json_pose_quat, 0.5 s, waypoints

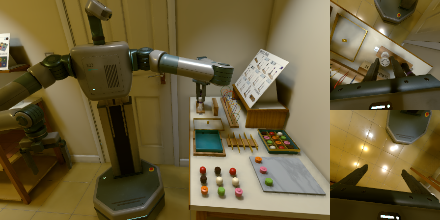R 465 -236 78, 0 0 -100, 0 100 0, 128. L 0 604 97, 0 0 -100, -92 -38 0, 42. Base. Camera 1152 160 635, -88 14 -45, 18 98 -6
{"right": {"position": [0.465, -0.236, 0.078], "rotation": [0.001, 0.000, -1.000, -0.001], "gripper": 0.128}, "left": {"position": [0.000, 0.604, 0.097], "rotation": [0.001, -0.832, 0.555, -0.001], "gripper": 0.042}, "base": [0.000, 0.000, 0.000]}

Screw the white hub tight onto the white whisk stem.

{"right": {"rotation": [0.000, 0.000, -1.000, -0.002]}, "left": {"position": [0.001, 0.605, 0.098], "rotation": [0.000, -1.000, 0.011, 0.001]}}
